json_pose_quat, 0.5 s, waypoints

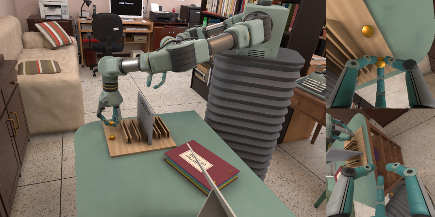R 490 167 110, 16 65 -75, -18 -73 -66, 30, tips 0 -23 146, 20 11 147, -20 11 147. L 550 488 43, 0 0 -100, 80 60 0, 19, tips 0 18 146, 16 -9 146, -16 -9 146. Base. Camera 123 1264 567, 23 -86 -46, -95 -29 7
{"right": {"position": [0.490, 0.167, 0.110], "rotation": [0.353, -0.928, 0.112, -0.042], "gripper": 0.030, "thumb": [0.000, -0.023, 0.146], "index": [0.020, 0.011, 0.147], "middle": [-0.020, 0.011, 0.147]}, "left": {"position": [0.550, 0.488, 0.043], "rotation": [0.000, 0.450, 0.893, 0.000], "gripper": 0.019, "thumb": [0.000, 0.018, 0.146], "index": [0.016, -0.009, 0.146], "middle": [-0.016, -0.009, 0.146]}, "base": [0.000, 0.000, 0.000]}

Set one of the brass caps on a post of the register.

{"right": {"position": [0.492, 0.167, 0.110], "gripper": 0.029}, "left": {"position": [0.516, 0.437, 0.188], "rotation": [-0.002, 0.174, 0.985, 0.000], "gripper": 0.005, "thumb": [0.000, 0.010, 0.142], "index": [0.004, -0.002, 0.140], "middle": [-0.005, -0.003, 0.140]}}
